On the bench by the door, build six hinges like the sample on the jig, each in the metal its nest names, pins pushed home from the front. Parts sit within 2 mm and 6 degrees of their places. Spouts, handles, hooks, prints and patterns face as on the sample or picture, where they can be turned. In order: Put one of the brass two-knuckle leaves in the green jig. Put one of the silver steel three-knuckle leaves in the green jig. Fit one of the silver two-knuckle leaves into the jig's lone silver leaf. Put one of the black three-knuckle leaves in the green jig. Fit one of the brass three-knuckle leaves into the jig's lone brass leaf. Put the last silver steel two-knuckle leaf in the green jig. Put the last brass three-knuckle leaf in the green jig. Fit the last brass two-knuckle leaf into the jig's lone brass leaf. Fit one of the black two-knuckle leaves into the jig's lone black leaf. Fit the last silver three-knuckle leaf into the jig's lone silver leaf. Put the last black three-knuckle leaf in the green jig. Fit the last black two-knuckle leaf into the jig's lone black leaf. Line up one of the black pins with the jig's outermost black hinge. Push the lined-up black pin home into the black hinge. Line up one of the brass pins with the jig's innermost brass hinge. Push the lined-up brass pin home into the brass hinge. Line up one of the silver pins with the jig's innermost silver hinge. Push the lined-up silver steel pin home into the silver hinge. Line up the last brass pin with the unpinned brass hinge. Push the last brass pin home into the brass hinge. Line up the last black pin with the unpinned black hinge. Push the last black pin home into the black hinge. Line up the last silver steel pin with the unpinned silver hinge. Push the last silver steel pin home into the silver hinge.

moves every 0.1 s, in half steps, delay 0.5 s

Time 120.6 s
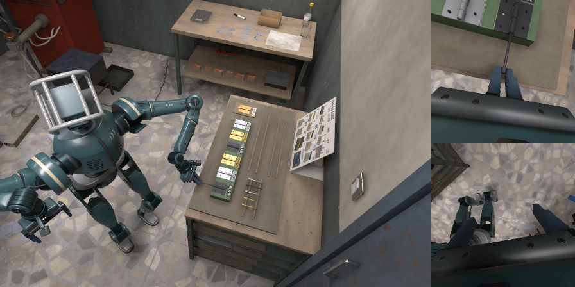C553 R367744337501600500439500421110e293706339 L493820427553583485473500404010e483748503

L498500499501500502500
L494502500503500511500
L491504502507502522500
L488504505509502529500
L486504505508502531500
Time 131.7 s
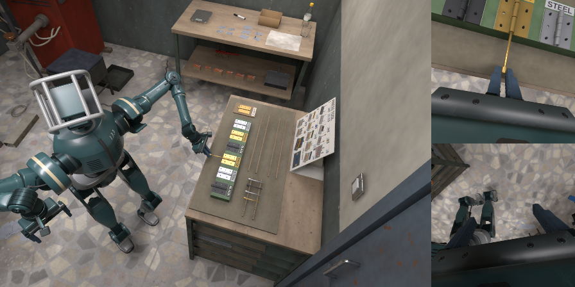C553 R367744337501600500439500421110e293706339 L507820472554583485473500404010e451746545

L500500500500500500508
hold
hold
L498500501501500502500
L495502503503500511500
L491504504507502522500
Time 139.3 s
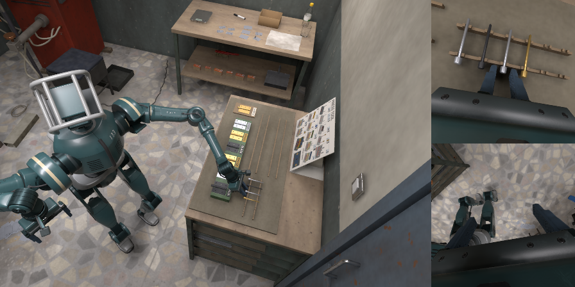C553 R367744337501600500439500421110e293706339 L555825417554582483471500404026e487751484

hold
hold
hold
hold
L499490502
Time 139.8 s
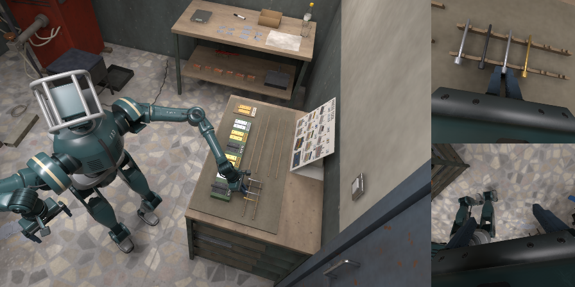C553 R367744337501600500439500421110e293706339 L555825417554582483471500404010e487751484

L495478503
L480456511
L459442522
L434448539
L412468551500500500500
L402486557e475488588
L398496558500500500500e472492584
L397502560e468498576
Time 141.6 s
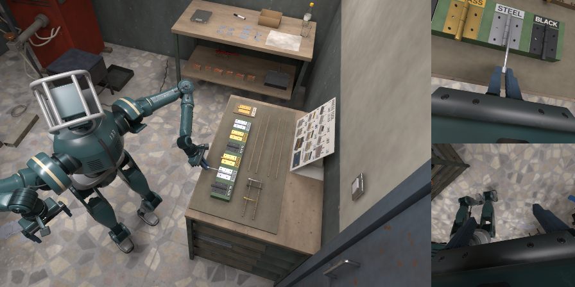C553 R367744337501600500439500421110e293706339 L500815449555582483471499404010e469746530

hold
L501506498500498500500
L499512498
L501514498500498500500
L502512499
L507508498
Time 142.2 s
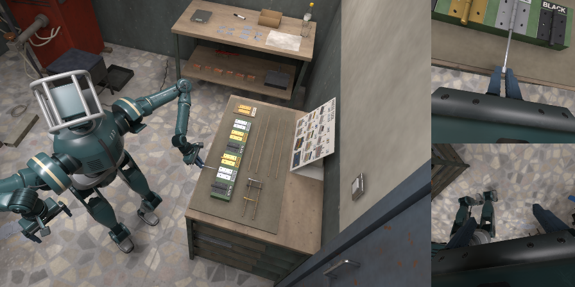C553 R367744337501600500439500421110e293706339 L496816451555582483471500404010e467746531

L509504496
L511502497
L511500497
L511498497
L513498497
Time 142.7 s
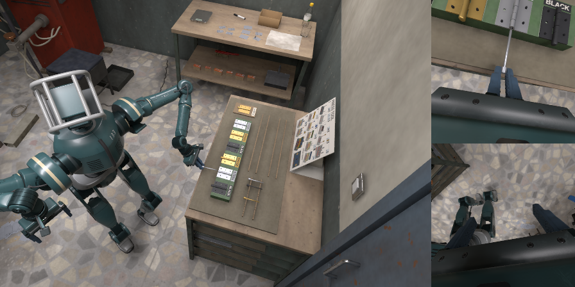C553 R367744337501600500439500421110e293706339 L497819451555582484473500404010e469747530

L518498496
L518498496
L515498498
hold
hold
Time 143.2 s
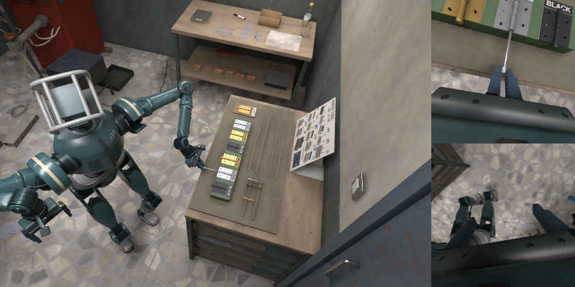C553 R367744337501600500439500421110e293706339 L499820450554582484472499404010e469747529

L506500500501500498500
L502500501500500500510
L500500500500500500508
hold
hold
L498500501501500502500
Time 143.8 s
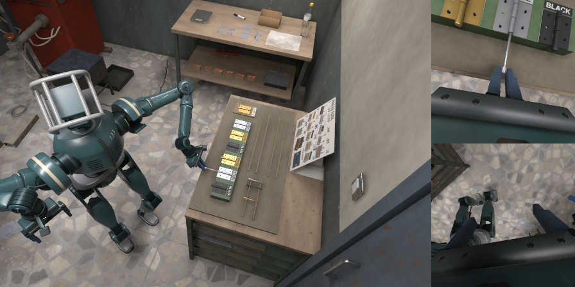C553 R367744337501600500439500421110e293706339 L500820450554583484472500404010e470747529

L495504503503500511500
L491504502507500522500
L487504503509500529500e508488492
L486504505510502532500e511486490
L487504503508502531500
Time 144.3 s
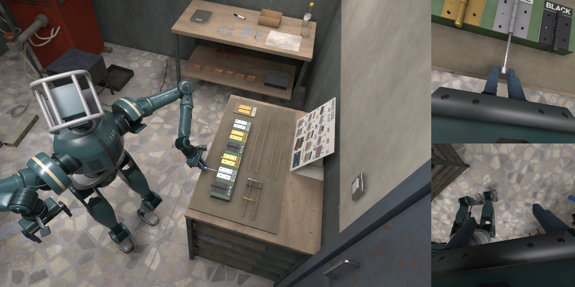C553 R367744337501600500439500421110e294706339 L500820450553583484472500404018e470747529

L489502501506500526500
L493500502502500515500
hold
L500500500
L501500498501500498482
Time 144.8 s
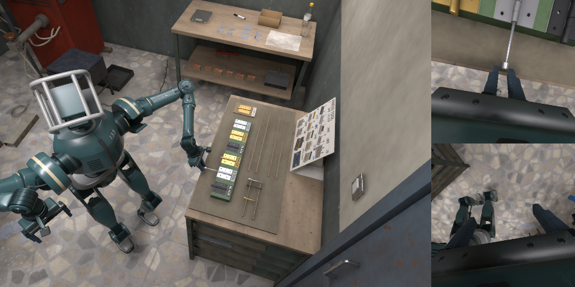C553 R367745337501600500439500421110e293706339 L497821450530595491471500404018e471745526

hold
hold
hold
hold
L506500500
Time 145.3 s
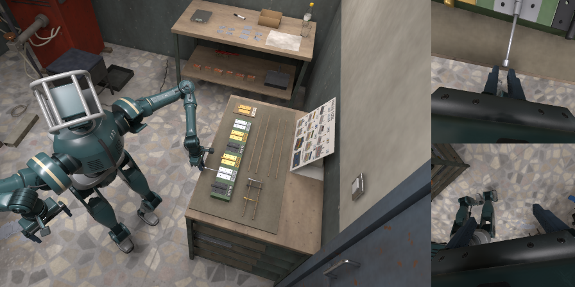C553 R367744337501600500439500421110e293706339 L496821451525597492471499404018e472744526

L516500496
L525498492
L536496489500500500500
L549496488
L551498487
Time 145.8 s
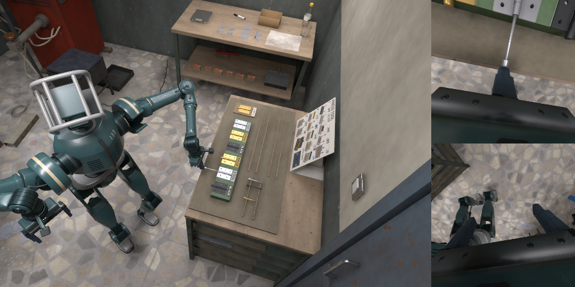C553 R367744337501600500439500421110e293706339 L496821451525597492471499404000e472744526

L551498487
L551496487
L552496485
L549496486
L542496488
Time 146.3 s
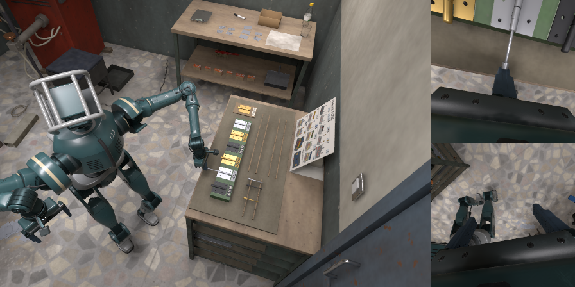C553 R367744337501600500439500421110e293706339 L503821449522597493471500404000e474744522

L534498490
L525498492
L518496494
hold
hold
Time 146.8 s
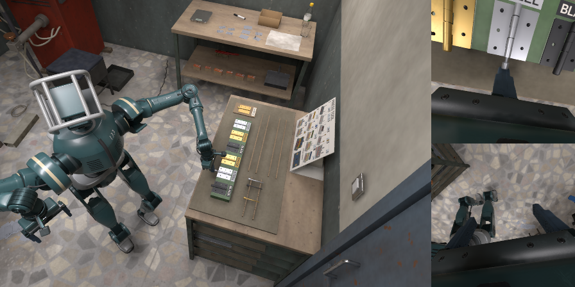C553 R367744337501600500439500421110e293706339 L513821446523597493471500404000e477744518

L507496498
L498492501
L489488503
L487482503
Re500500500 L500468494499500498500e499486502
L518458480498500493526
L543466455497500489500
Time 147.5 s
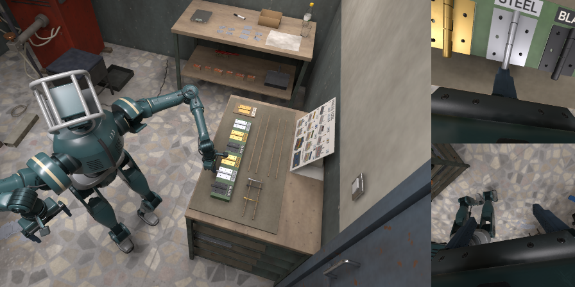C553 R367744337501600500439500421110e293706339 L513821446523597493471500404000e477744518

L564484436496500484500
L579496419495500480500
L587498413493500478500e532500415
L589500412494500476500e529504413
L587504413494500476500e521510411
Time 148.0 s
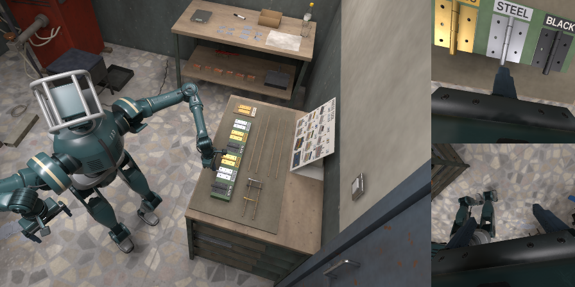C553 R367744337501600500439500421110e294706339 L515813443528596491471499404004e478742516

Re500502500 L576524423493500480500e516520415
L564540436494500482500
L542536459497500487500
L520524478498502493500
L508512492
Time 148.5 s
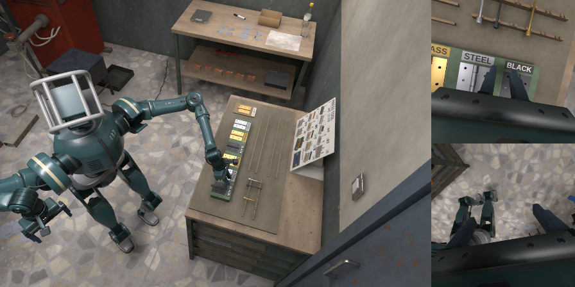C553 R367744337501600500439500421110e293706339 L537812421545588486471500404026e486743493

hold
hold
hold
L502504501
L506510500
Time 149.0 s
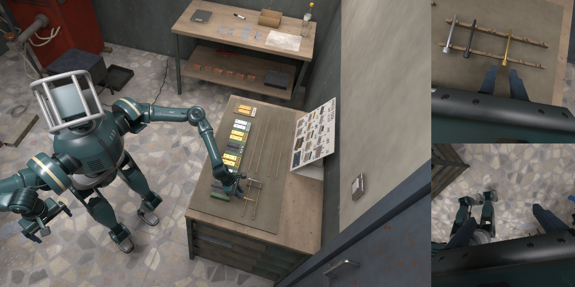C553 R367744336501600500439500421110e294706339 L549819409554582483471500404026e487748481

L513518497
L516524494
L514520495
L509512498
hold
hold
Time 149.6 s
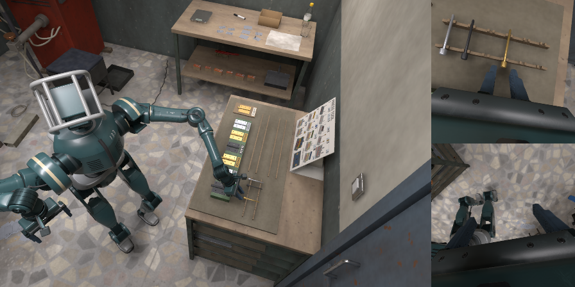C553 R367744337501600500439500421110e294706339 L550821408554582483471500404026e487750480

L500500500498498499474
hold
L500500500500500500500
L500500500
hold
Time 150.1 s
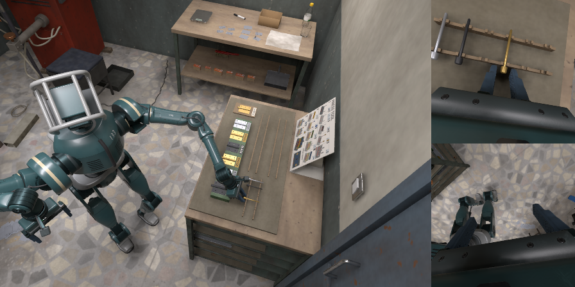C553 R367744337501600500439500421110e294706339 L552825408554582483471500404026e487752477

hold
hold
hold
L500492500
L498480506
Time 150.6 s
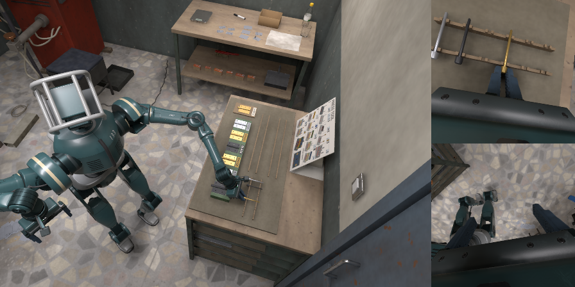C553 R367744337501600500439500421110e294706339 L552825408555582483471499404010e487752477

L494458523
L487442542
L477448571
L469466593e486474602
L468486607e478482608
L467498609e466492607
L464502613e460500605
L464500613
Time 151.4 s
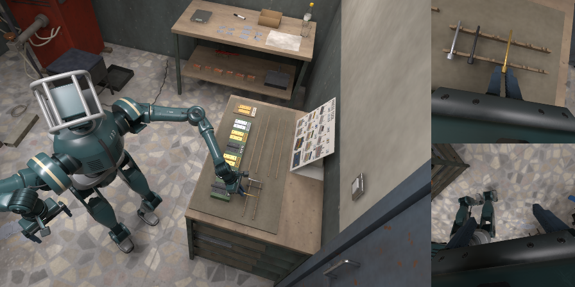C553 R367744336501600500439500421110e294706339 L550815414555582483471499404010e487746490

L465500611
L465500609
L465502611
L464500613
L465500611
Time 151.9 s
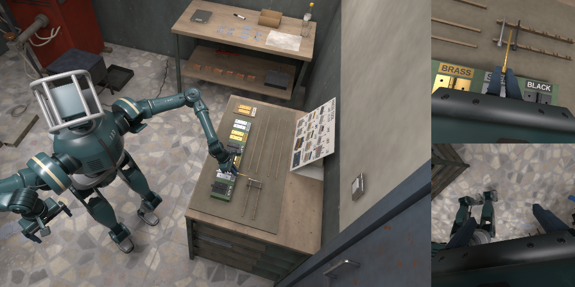C553 R367744337501600500439500421110e293706338 L541812444555582483471499404010e476744519

L465502611e407510562
L465502611e405510556
L465502611e405508545
L464504613
L466508607
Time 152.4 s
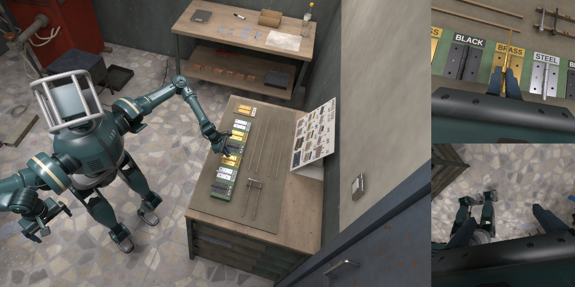C553 R367744337501600500439500421110e294706338 L532812474555582483471499404010e455745542

L469518595
L475526578
L485518550502500501500e469498506
L493506525e485506502
L498500508e491504502
